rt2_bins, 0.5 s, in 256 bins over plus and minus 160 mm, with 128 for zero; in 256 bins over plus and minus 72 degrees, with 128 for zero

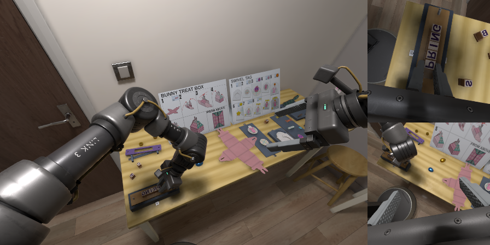R 407 -215 445, 36 50 -79, 90 -42 15, 110. L 389 127 60, -24 49 -84, 90 44 0, 18. Base. Camera 131 6 723, 71 5 -70, 7 -100 0

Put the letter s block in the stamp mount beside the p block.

0 128 128 128 128 128 128 0 128 128 134 128 128 128 188 128 128 128
